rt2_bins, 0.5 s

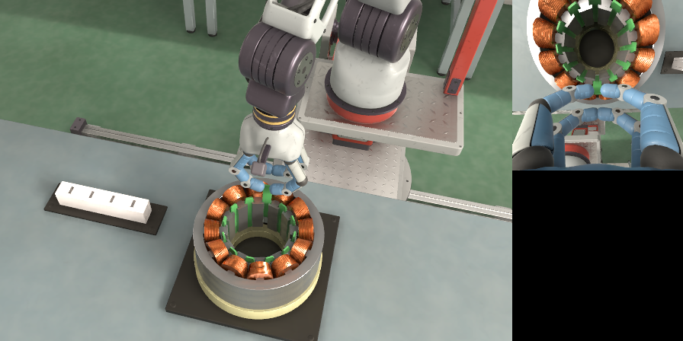R 677 -132 143, 3 0 -100, -1 -100 0, 8, tips 19 -12 131, 18 12 132, -18 6 129, -18 -6 129. Base. Camera 1202 -41 856, -60 -13 -79, -23 97 1

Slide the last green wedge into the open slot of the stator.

0 129 128 114 128 128 128 255 128 128 128 128 128 128 128 128 128 128 128 128 128 128 128
